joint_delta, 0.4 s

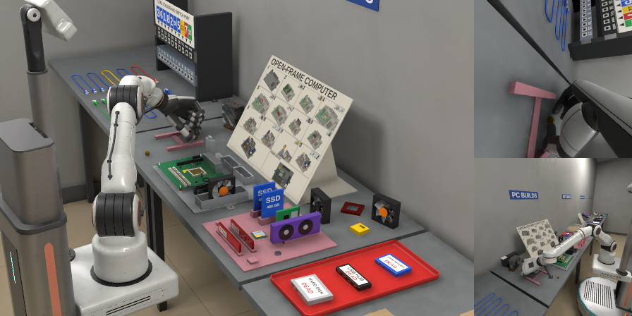R joints -57 48 62 -74 64 12, 630 539 807, 41 -54 -74, 76 65 -5, 12, tips 24 43 154, 25 91 157, 9 62 105, -14 57 94, -30 55 85. Torso joints 326. Base. Camera -632 -1629 1888, 50 76 -42, 83 -55 0

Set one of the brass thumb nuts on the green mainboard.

R500502499499498502499t500500500i500499500m500500500l500500500
